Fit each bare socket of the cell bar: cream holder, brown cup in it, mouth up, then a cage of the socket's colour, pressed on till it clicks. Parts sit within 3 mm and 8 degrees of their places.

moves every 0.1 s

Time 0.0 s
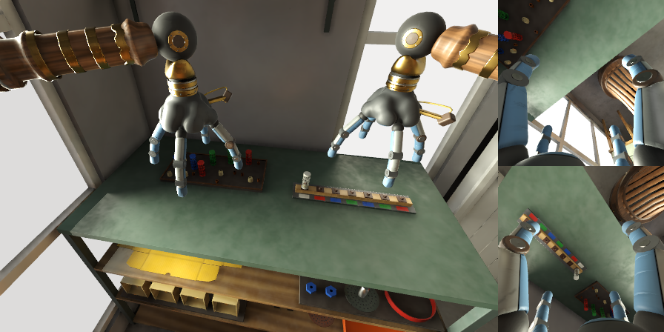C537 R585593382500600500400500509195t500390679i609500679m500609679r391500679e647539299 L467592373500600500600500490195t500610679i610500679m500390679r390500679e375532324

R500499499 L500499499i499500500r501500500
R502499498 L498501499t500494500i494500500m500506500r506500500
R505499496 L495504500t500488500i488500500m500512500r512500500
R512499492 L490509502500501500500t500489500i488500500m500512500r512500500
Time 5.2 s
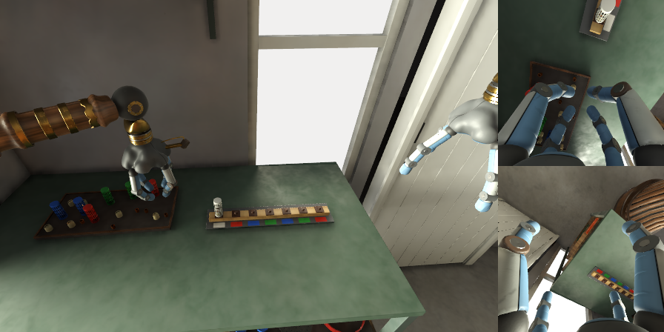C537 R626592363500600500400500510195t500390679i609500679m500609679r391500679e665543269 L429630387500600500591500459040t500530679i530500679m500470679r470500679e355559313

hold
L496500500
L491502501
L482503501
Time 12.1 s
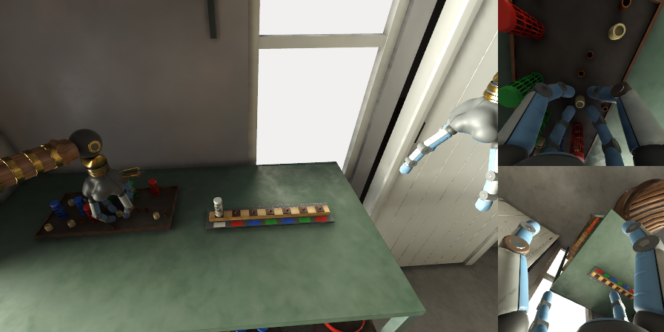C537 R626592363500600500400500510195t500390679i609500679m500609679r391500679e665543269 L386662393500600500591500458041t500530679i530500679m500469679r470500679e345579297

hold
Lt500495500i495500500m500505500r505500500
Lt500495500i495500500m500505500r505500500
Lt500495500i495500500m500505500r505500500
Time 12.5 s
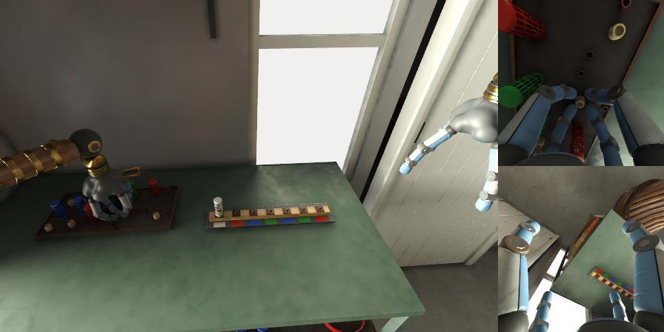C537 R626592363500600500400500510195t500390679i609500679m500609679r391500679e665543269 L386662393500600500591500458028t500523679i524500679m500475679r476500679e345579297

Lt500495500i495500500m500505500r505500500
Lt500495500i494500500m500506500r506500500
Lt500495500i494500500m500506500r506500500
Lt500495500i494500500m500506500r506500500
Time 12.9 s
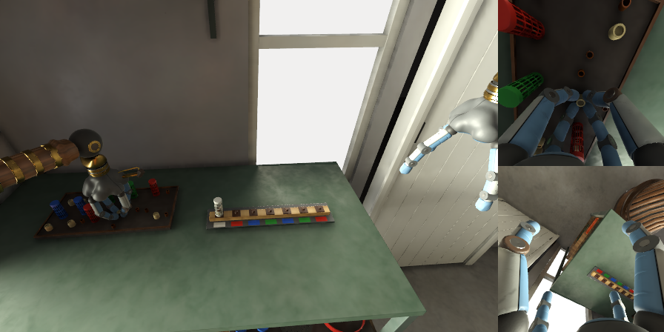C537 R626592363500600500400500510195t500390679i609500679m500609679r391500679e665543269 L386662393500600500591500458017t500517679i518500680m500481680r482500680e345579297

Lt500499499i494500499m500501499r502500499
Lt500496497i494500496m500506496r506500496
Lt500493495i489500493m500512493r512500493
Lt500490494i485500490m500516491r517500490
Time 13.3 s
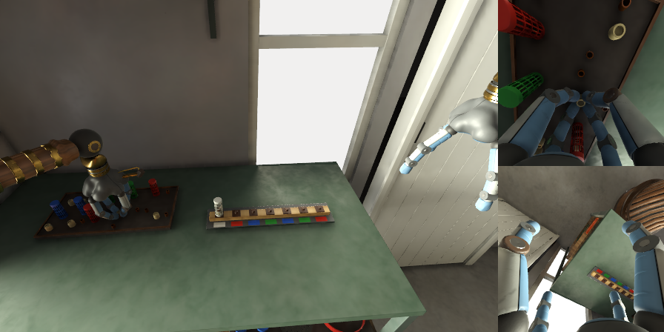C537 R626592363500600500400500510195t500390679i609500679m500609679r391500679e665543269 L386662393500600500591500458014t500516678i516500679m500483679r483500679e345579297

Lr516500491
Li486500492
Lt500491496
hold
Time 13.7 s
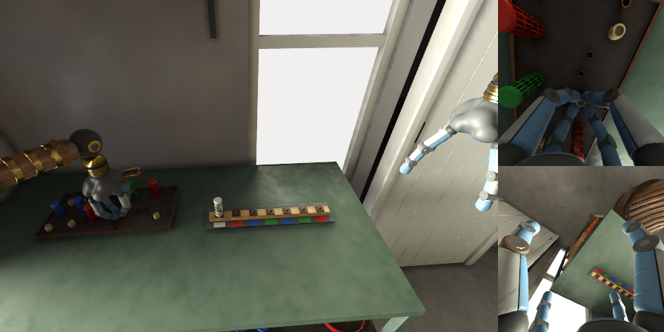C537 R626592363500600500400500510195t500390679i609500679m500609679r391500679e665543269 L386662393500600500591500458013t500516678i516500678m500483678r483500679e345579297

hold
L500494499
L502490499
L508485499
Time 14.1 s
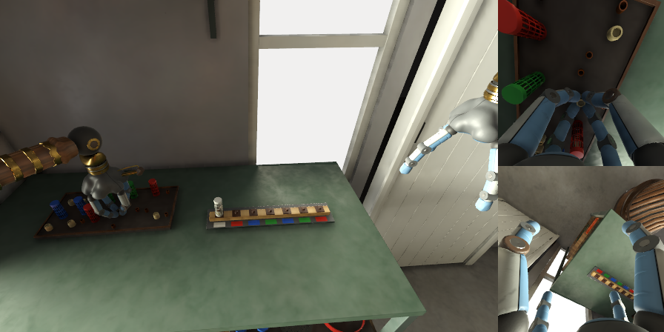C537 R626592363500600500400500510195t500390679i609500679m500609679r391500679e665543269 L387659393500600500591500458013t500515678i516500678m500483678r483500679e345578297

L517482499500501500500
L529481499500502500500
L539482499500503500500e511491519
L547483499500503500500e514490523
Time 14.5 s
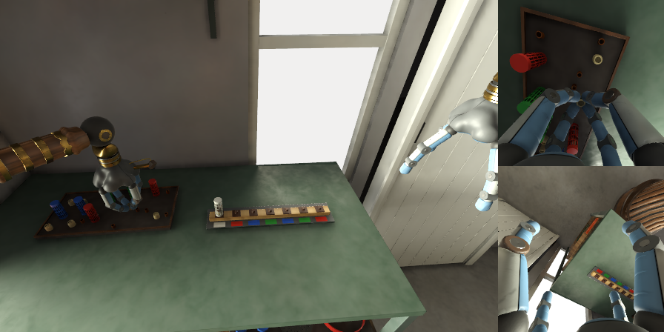C537 R626592363500600500400500510195t500390679i609500679m500609679r391500679e665543269 L401651393500600500589500455013t500515678i516500678m500483678r483500679e347574302

L550484498500503500500e515492523
L551484498500504500500e517493525
L551484498500504500500e520494527
L551485498500504500500e523495529
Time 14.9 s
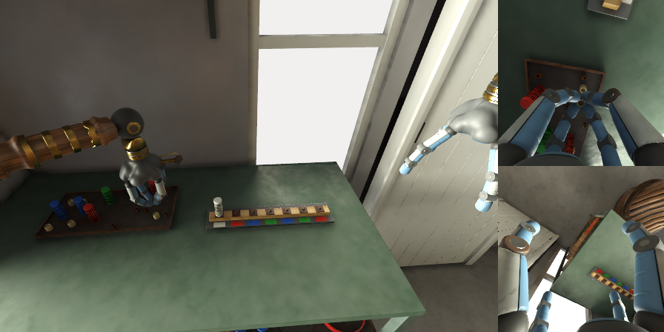C537 R626592363500600500400500510195t500390679i609500679m500609679r391500679e665543269 L423645393499600500587501450013t500515678i516500678m500483678r483500679e354571312

L551484499500504499500e523494527
L551486498500504499500t500491495i487499493m499514493e525494528
L551485498500504500500e527496528
L551484499500504500500e529494528
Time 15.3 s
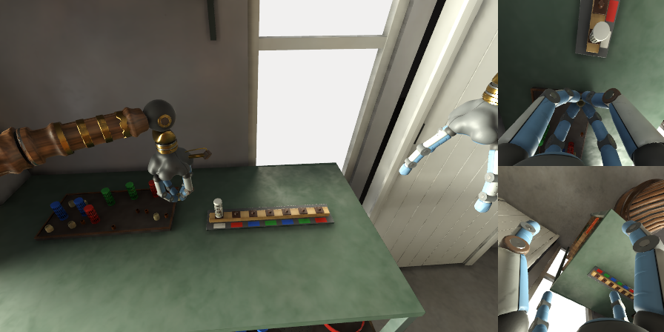C537 R626593363500600500400500510195t500390679i609500679m500609679r391500679e665543269 L443640392499600500584501446013t500515678i516500678m500483679r483500679e364568323

L550487498500504499500e531494527
L550485499500504499500e534493527
L550487498500504499500e535496526
L551491498500504499500e538496526
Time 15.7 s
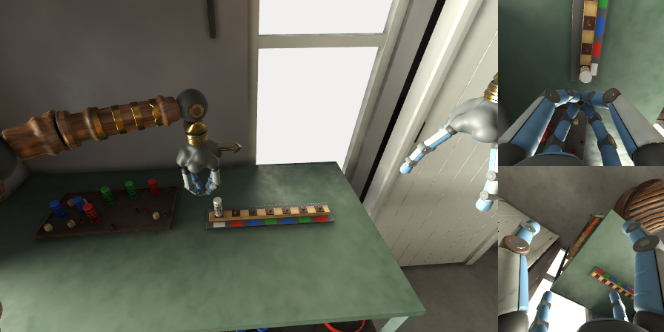C537 R626592363500600500400500510195t500390679i609500679m500609679r391500679e665543268 L465633392500600500580500441013t500515678i516500678m500483679r483500679e378564335

L550500498500504500500
L544511498500503500500
L536521498500503499500
L525529498501503499500e521516511
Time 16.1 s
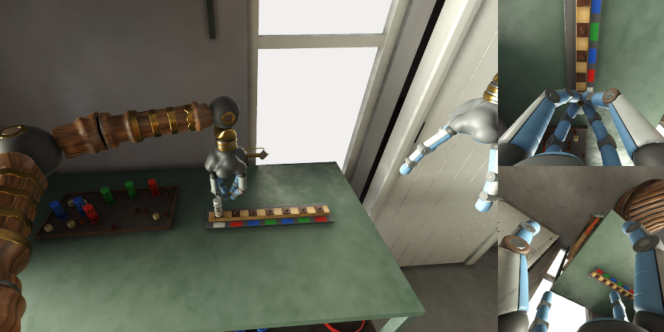C537 R625592363500600500400500510195t500390679i609500679m500609679r391500679e665543268 L486639392499600499577500436013t500515678i516500678m500483679r483500679e392567344

L515533499501502499500
L507530499
L503524499500501499500
L500516499
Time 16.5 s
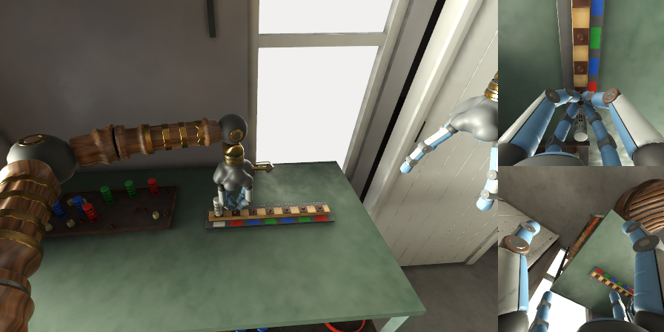C537 R625591363500600500400500510195t500390679i609500679m500609679r391500679e665542268 L490650392500600499576500435013t500515678i516500678m500483679r483500679e396573346

L499509499
L499504499501500500500
hold
hold
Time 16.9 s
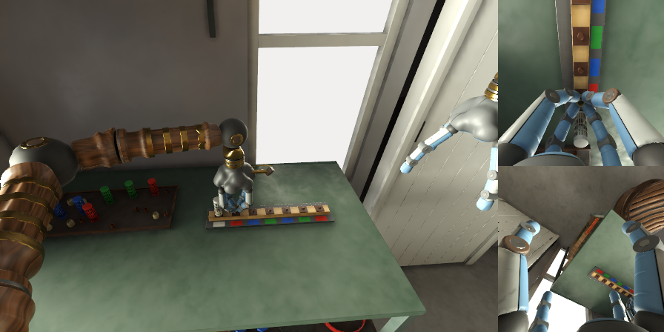C537 R626591363500600500400500510195t500390679i609500679m500609679r391500679e665543268 L490653392500600500576500435013t500515678i516500678m500483679r483500679e396575346

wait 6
L498499499
hold
L498499499
hold
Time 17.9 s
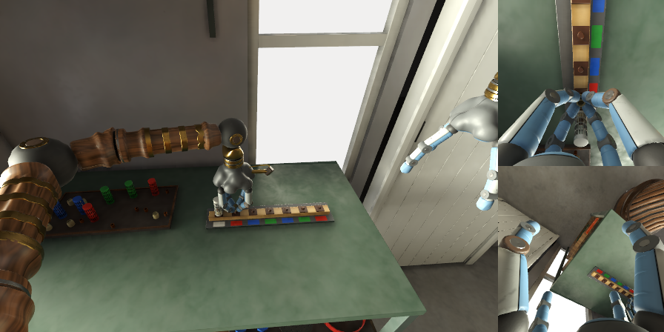C537 R626591363500600500400500510195t500390679i609500679m500609679r391500679e665543268 L490653392500600500576500435013t500515678i516500678m500483679r483500679e396575345

hold
L499500499
L498502499
L498504499
L498504499i488500493m500515491
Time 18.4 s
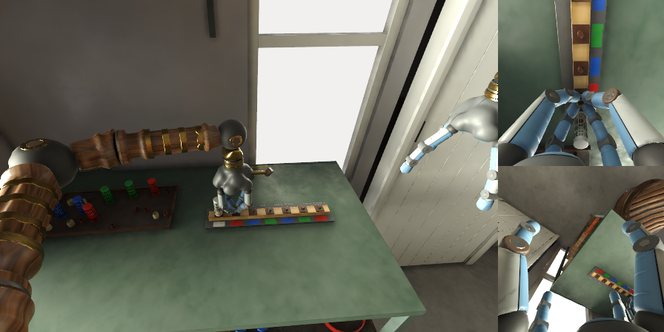C537 R626591363500600500400500510195t500390679i609500679m500609679r391500679e665543268 L489654392500600500576500435013t500515678i516500678m500483679r483500679e396575345

L499504499e503502501
L499505499e503502501
L499505499e503503501
L499504499e502502501
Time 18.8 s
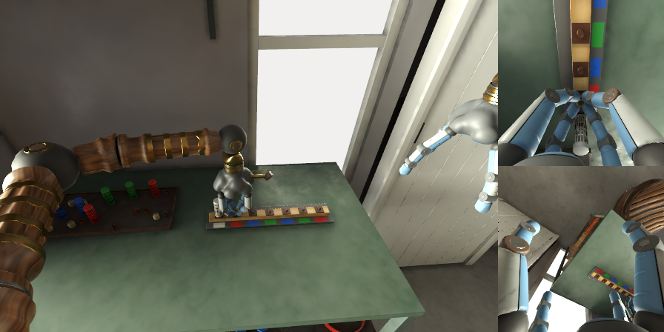C537 R626593363500600500400500510195t500390679i609500679m500609679r391500679e665543268 L489658392500600500576500435013t500515678i516500678m500483678r483500679e396577345

L499502499e502501501
Le503504501
R499499499
Lt499491494m499514492
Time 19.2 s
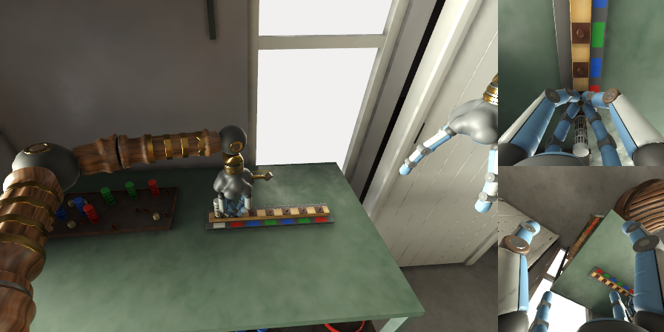C537 R626593363500600500400500510195t500390679i609500679m500609679r391500679e665543268 L490658392500600500576500435013t500515678i516500678m500483678r484500678e396578345

hold
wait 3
Lt499493497i491499496m499510495r511500495
Lt500498499i497500499m500503499r503500499
Lt500501500i501500500m500499500r499500500
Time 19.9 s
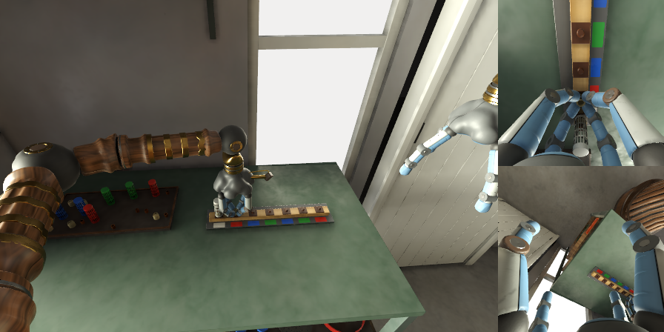C537 R626593363500600500400500510195t500390679i609500679m500609679r391500679e665543268 L490658392500600500576500435013t500516678i517500679m500483679r483500679e396578345

Lt500501500m500499500r499500500
R498499499 Lt500502499i502500499m500498499r498500499
Lt500502499i502500499m500498499r498500499
Lt500505500i505500500m500495500r495500500
Lt500505501i505500500r495500500
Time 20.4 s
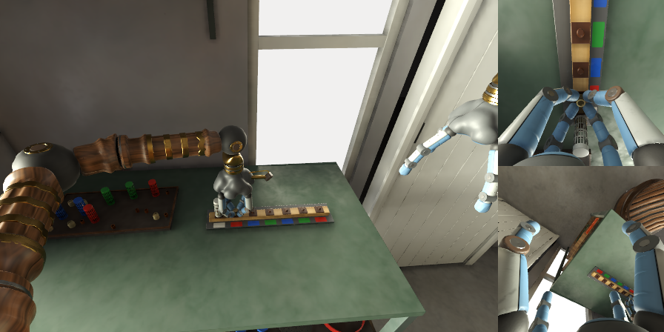C537 R625593363500600500400500510195t500390679i609500679m500609679r391500679e665543268 L489658392500600500576500435020t500520677i520500678m500480678r480500678e396578345

Li504500501
hold
hold
hold
L499495499t500497500i497500500m500503500r502500500
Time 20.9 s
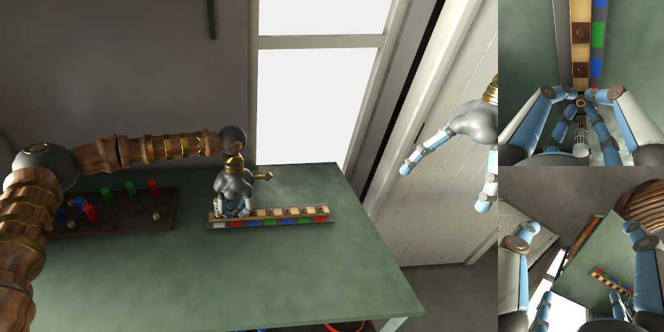C537 R625593363500600500400500510195t500390679i609500679m500609679r391500679e665543268 L490658392500600500576500435027t500523678i524500679m500476679r476500678e396578345

L499489499t500499499i497500498m500503498r502500499
L498480499500501500500t500494497i490500495m500509495r508500496
L497472499500502500500t500499500i498500500m500502500r502500500e500484501
L493462499500505500500t500497499i496500498m500504499r504500498e497479499
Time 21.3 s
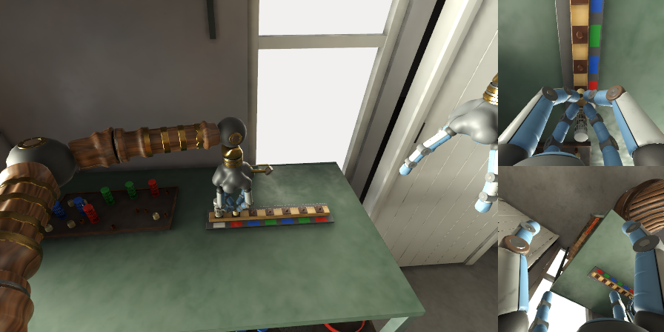C537 R626592363500600500400500510195t500390679i609500679m500609679r391500679e665543268 L489649392500600500575500433017t500519677i517500676m500482676r481500676e395572345

L488456498500507500500t500494497i491500496m500508496r508500496e492479496
L479456497500509500500t500501502i502500502m500498502r498500502e486476492
L470462495499510500500t500501501i501500501m500500501r499500501
L460471495499510500500t500497499i496500498m500505498r505500498
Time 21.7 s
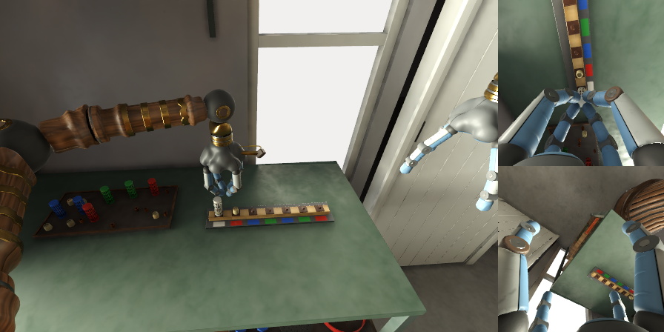C537 R625591363500600500400500510195t500390679i609500679m500609679r391500679e665543269 L481631391500600500565500424016t500518678i516500677m500483677r482500677e388562341

L453481494500510500500t500502501i504500502m500497502r498500502
L449494493500510500500e464499476
L447502493499510500500e467502476
L447506493499510500500e467506474
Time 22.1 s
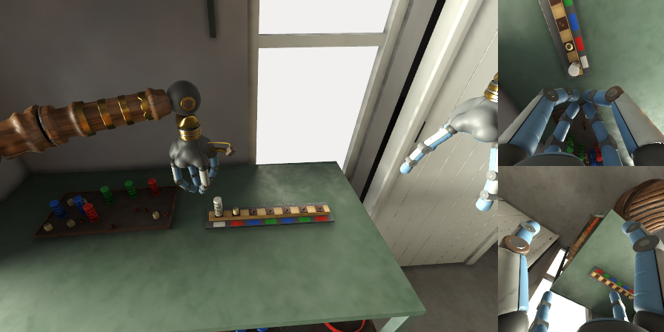C537 R626592363500600500400500510195t500390679i609500679m500609679r391500679e665543269 L460627388500600500553500415019t500520679i519500679m500481679r481500678e372561330

L448508493500510500500e469507473
L447509494500510501500
L447509493500510501500
L448509493500510500500m500499500e474509471
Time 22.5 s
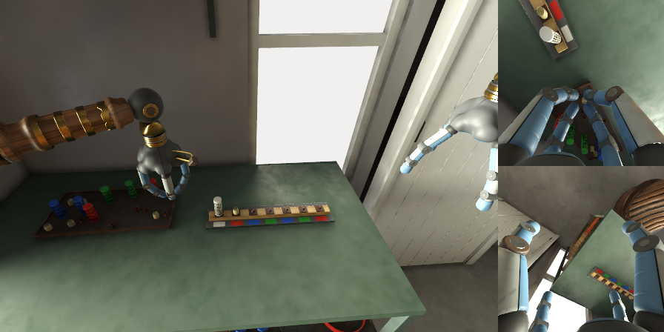C537 R626591363500600500400500510195t500390679i609500679m500609679r391500679e665543269 L437631385500600501539500408020t500520679i520500679m500481679r480500679e358565316

L448509493500510500500e476506470
L448509493500510501500e478505470
L448509493500510501500e482507473
L449506493500510501500e484505474
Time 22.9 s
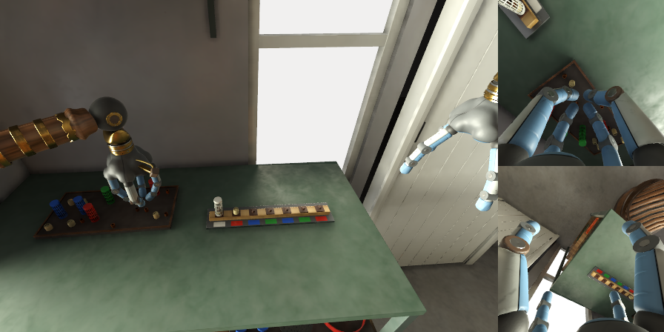C537 R626592363500600500400500510195t500390679i609500679m500609679r391500679e665543269 L414635383500600501524500403021t500520679i520500679m500480679r480500679e347568302

L450508493500509500500e484507472
L454507494500508500500e488504477
L460506494500506501500
L469505495500503501500
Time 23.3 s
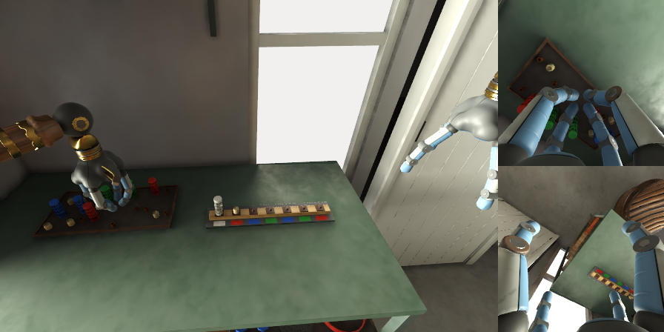C537 R626591363500600500400500510195t500390679i609500679m500609679r391500679e665542269 L394637380501600500512500401021t500520679i520500679m500480679r480500679e341569290

L476504496500502501500
L484502497
L490501498
hold
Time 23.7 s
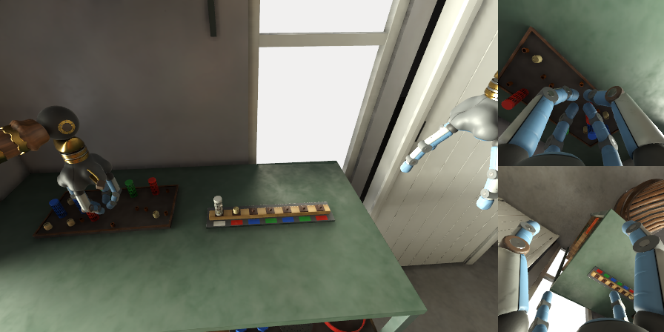C537 R626591363500600500400500510195t500390679i609500679m500609679r391500679e665542269 L386639380500600500510500400021t500520679i520500679m500480679r480500679e339570286

hold
hold
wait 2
L501499499
hold
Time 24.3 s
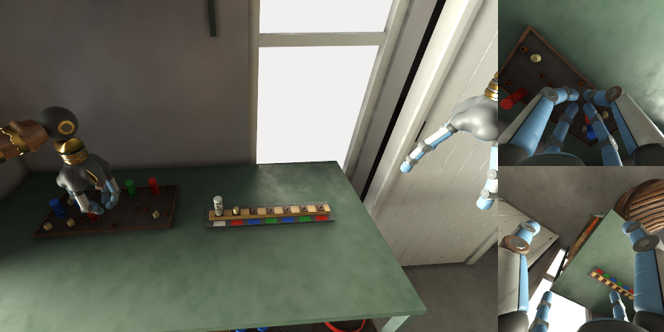C537 R626591363500600500400500510195t500390679i609500679m500609679r391500679e665542269 L386639379500600500510500400021t500520679i520500679m500480679r480500679e339570286

L501499499
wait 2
Lt500505499i502500500m500496500r497500500
hold
Lt500505499r498500500
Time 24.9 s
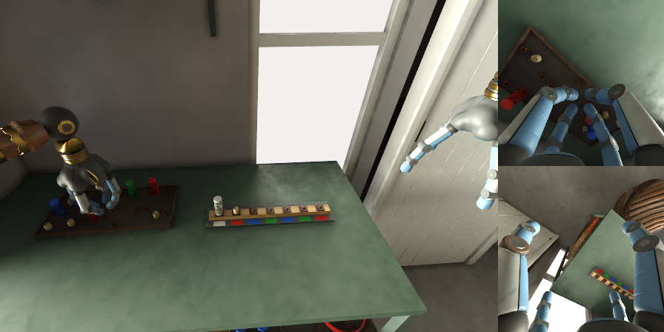C537 R626591363500600500400500510195t500390679i609500679m500609679r391500679e665542269 L386639379500600500510500400028t500524678i521500679m500477679r478500679e339570286

Lt500505499m500496500
Lt500505499m500496500
Lt500505499
Lt500507500m500496500
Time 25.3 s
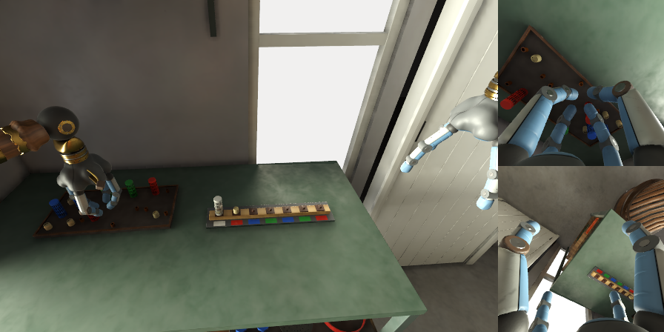C537 R626591363500600500400500510195t500390679i609500679m500609679r391500679e665542269 L386639379500600500510500400038t500530677i522500679m500473679r478500679e339570286

Lt500508501m500496500
Lt500509502
Lt500510502m500496500
Lm500496500
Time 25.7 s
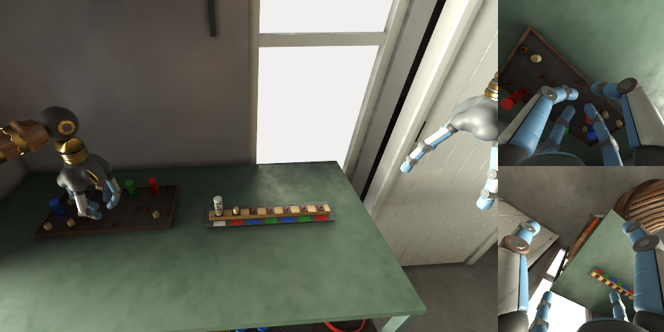C537 R626591363500600500400500510195t500390679i609500679m500609679r391500679e665542269 L386639379500600500510500400053t500542679i522500679m500469679r478500679e339570286

hold
Lm500496499
L500503499m500496499
L500508499
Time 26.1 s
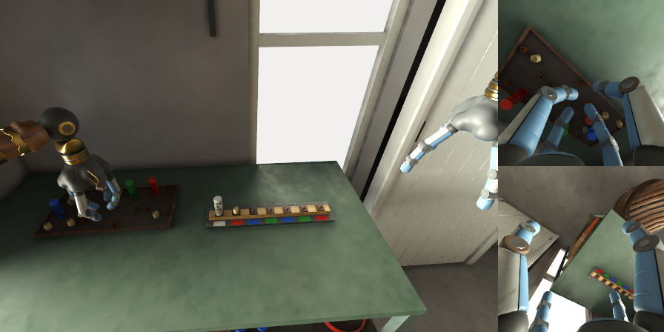C537 R626591363500600500400500510195t500390679i609500679m500609679r391500679e665542269 L386640380500600500510500400060t500544679i522500679m500464678r478500679e339571286

L500516499m500495501
L499523499m500494501
L499529499m500494501e502517503
L500532499m500495501e502515503
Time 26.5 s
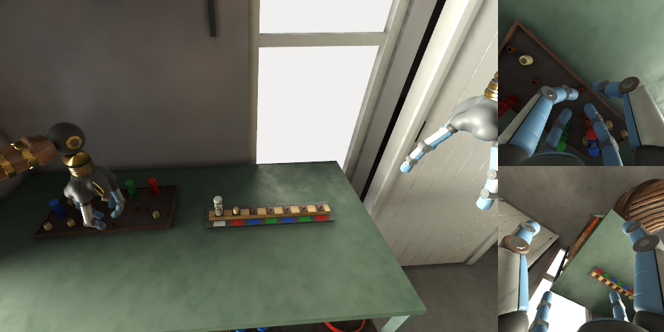C537 R626591363500600500400500510195t500390679i609500679m500609679r391500679e665543269 L386652380500600500510500400067t500544679i522500679m500458679r478500679e339577286

L500528499m500496500
L501521499
L501514499
L500508499
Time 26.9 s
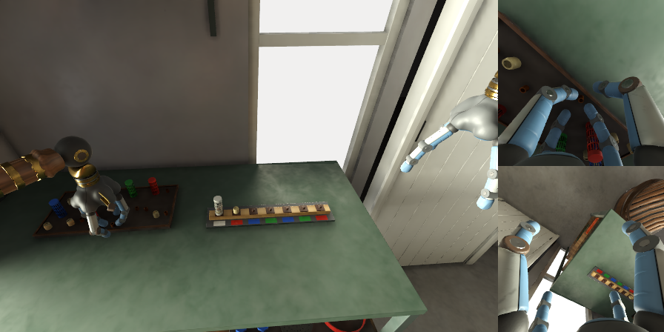C537 R626590363500600500400500510195t500390679i609500679m500609679r391500679e665542269 L386660380500600500510500400070t500544679i522500679m500455679r478500679e340582286

L500503499
hold
hold
Li496500500r504500500
hold
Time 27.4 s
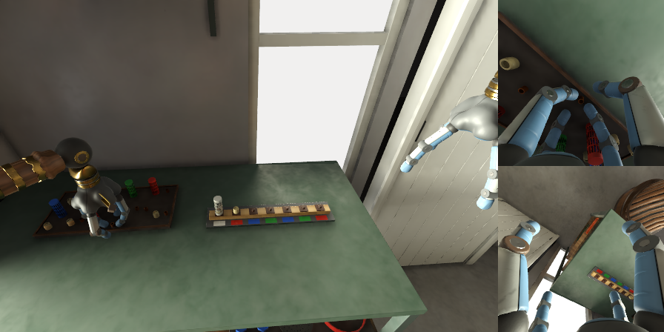C537 R626590363500600500400500510195t500390679i609500679m500609679r391500679e665542269 L386661380500600500510500400070t500544679i521500679m500455679r479500679e340582286

hold
Li496500500r504500500
Li496500500r504500500
hold
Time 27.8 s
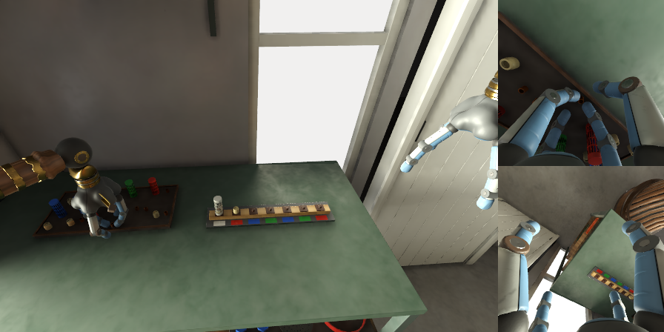C537 R626590363500600500400500510195t500390679i609500679m500609679r391500679e665542269 L386661380500600500510500400070t500544679i516500679m500455679r484500679e340582286

Li496500500r504500500
Li496500500r504500500
hold
Li496499499
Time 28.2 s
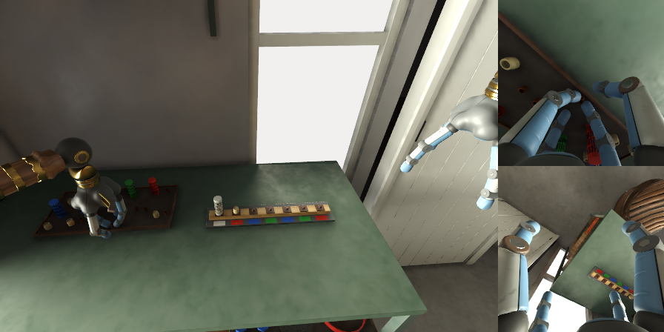C537 R626590363500600500400500510195t500390679i609500679m500609679r391500679e665542269 L386661380500600500510500400070t500544679i514500680m500455679r486500680e340582286

Li495499499r504500499
Li494498498
Li493499497r505500498
Li492499496r507500497
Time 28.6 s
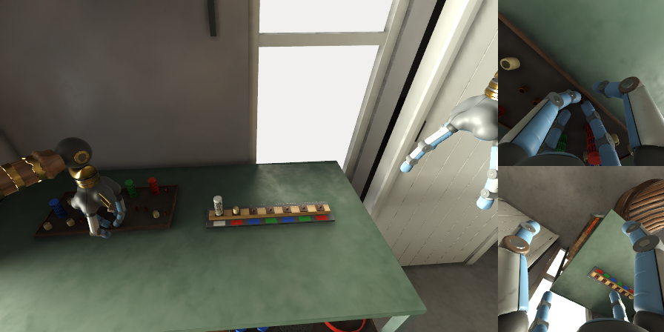C537 R626590363500600500400500510195t500390679i609500679m500609679r391500679e665542269 L386661380500600500510500400070t500544679i513499681m500455679r486500681e340582286

Li492500496r508500496
Li492501496
Lr508500496
Li492502496
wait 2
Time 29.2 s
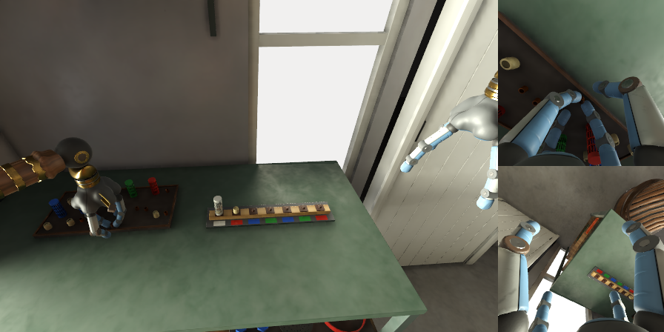C537 R626590363500600500400500510195t500390679i609500679m500609679r391500679e665542269 L386661380500600500510500400070t500544679i513500680m500455679r486500681e340582286

hold
hold
L500498499
L500496499
L500494499
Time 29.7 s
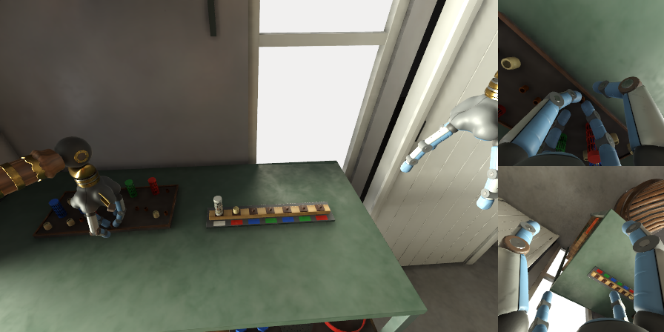C537 R626590363500600500400500510195t500390679i609500679m500609679r391500679e665542269 L386660379500600500510500400070t500544679i513501680m500455679r486500681e340582286

L500494499
L500496499
hold
hold
Lt500496502i494499497m500503501
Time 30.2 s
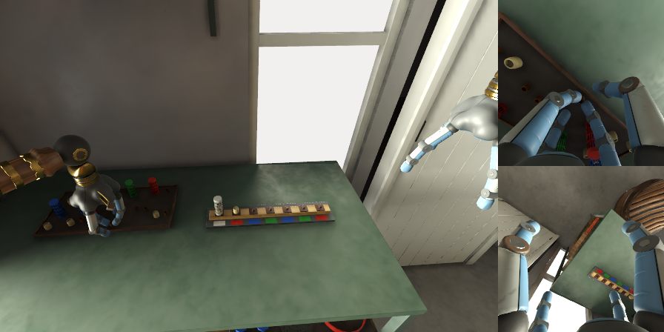C537 R626590363500600500400500510195t500390679i609500679m500609679r391500679e665542269 L386659380500600500510500400070t500544679i513501680m500455679r486500681e340581286

Li492498496
Lt500496502m500503501r508499496
Lt500496502m500504501
Lt500495501
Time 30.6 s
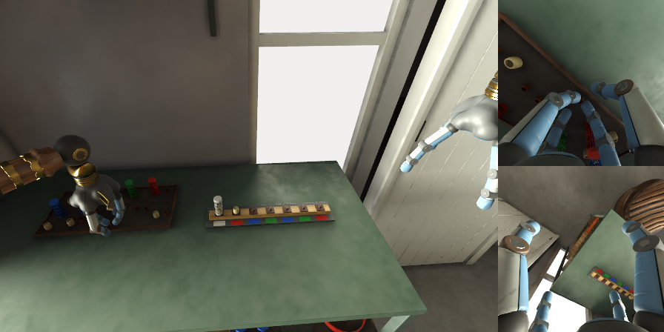C537 R626590363500600500400500510195t500390679i609500679m500609679r391500679e665542269 L386659380500600500510500400062t500540682i513499680m500458680r486500681e340581286

Lt500495501i492502496m500504501
Lt500493500i492503496m500504501
hold
hold
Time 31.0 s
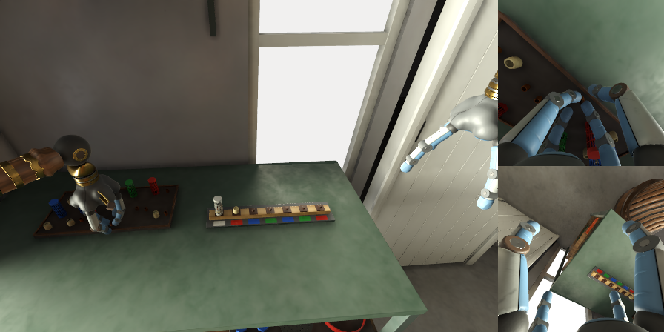C537 R626590363500600500400500510195t500390679i609500679m500609679r391500679e665542269 L386659380500600500510500400050t500532682i513501680m500463681r486500681e340581286

hold
hold
Lt500490497i493498496m500504500r508500496
Li492498496
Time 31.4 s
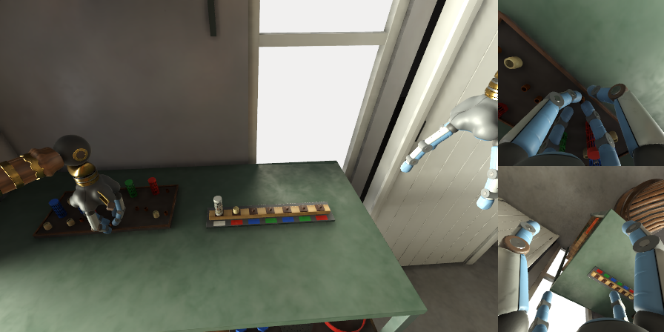C537 R626590363500600500400500510195t500390679i609500679m500609679r391500679e665542269 L386659380500600500510500400045t500529682i513500680m500464681r486500681e340581286

Lt500491497i492497496r508501496
Li492499496m500504501
Li492501496
Li492503496m500504500r508499496
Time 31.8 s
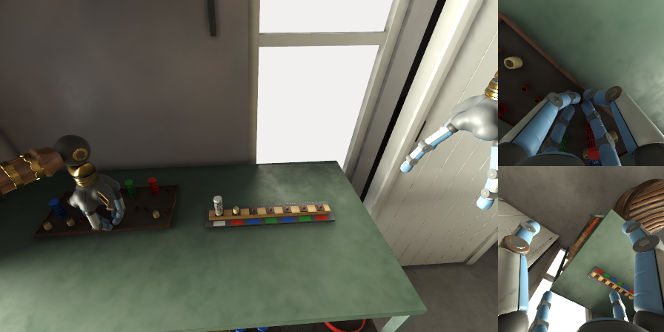C537 R626590363500600500400500510195t500390679i609500679m500609679r391500679e665542269 L386659380500600500510500400032t500520679i513498680m500468682r486501681e340581286

hold
hold
hold
Lm500506498
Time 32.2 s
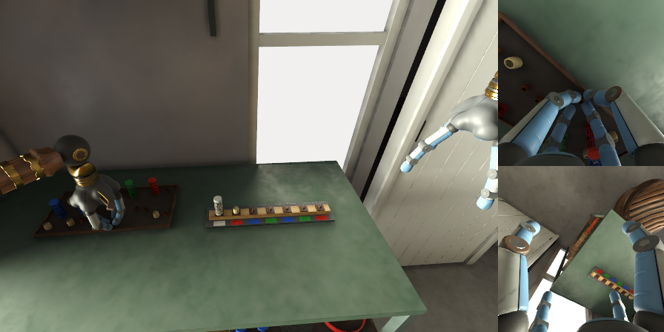C537 R626590363500600500400500510195t500390679i609500679m500609679r391500679e665542269 L386659380500600500510500400030t500520679i513500680m500471682r486501681e340581286

Lr508498496
Lm500506498
Lm500506498r508497496
hold
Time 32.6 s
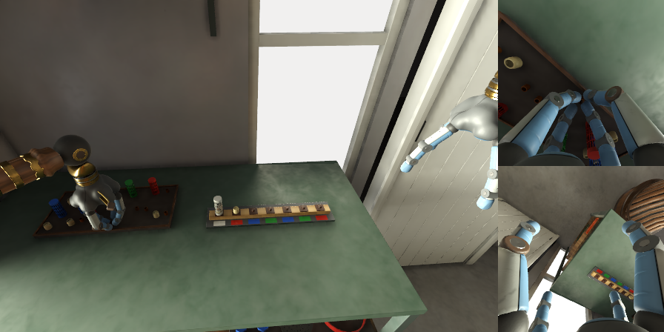C537 R626590363500600500400500510195t500390679i609500679m500609679r391500679e665542269 L386659380500600500510500400023t500520679i513500680m500477680r486499681e340581286

Lr508499496
hold
hold
hold
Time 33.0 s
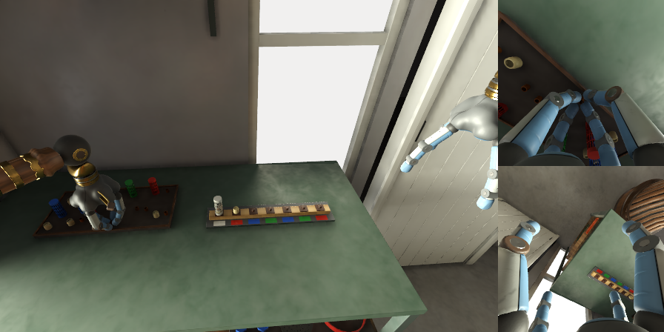C537 R626590363500600500400500510195t500390679i609500679m500609679r391500679e665542269 L386659380500600500510500400020t500520679i513500680m500480679r486498681e340581286

L500499502
L500500504
L501500505
L501501505
